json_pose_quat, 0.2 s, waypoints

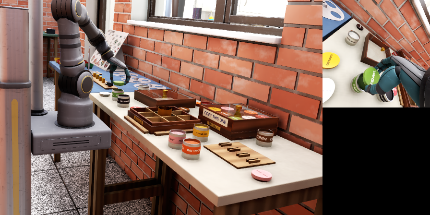R 299 184 887, 1 0 -100, 91 -41 1, 44, tips 12 10 104, 18 67 105, 3 66 105. Base. Camera -254 -1258 1175, 46 85 -25, 89 -45 9
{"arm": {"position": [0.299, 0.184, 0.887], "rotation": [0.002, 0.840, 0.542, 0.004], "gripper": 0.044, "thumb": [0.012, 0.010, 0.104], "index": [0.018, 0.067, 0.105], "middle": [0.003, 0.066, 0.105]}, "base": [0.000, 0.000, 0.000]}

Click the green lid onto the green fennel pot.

{"arm": {"position": [0.299, 0.184, 0.884], "rotation": [0.001, 0.840, 0.542, 0.003], "gripper": 0.029, "thumb": [0.014, 0.032, 0.100], "index": [0.017, 0.054, 0.103], "middle": [0.004, 0.058, 0.103]}}
